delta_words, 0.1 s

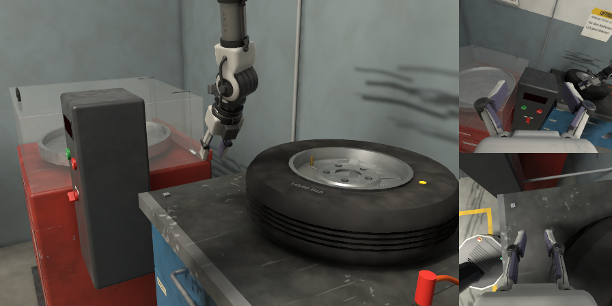R -41 321 956, -25 85 46, 90 4 43, 35. L -651 70 1099, 82 7 57, 57 -19 -80, 96. Camera 471, 0 32 95, 100 0 0

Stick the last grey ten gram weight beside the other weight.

R left 45 down 32 away 16 ccw 4 L right 0 tipaway 0
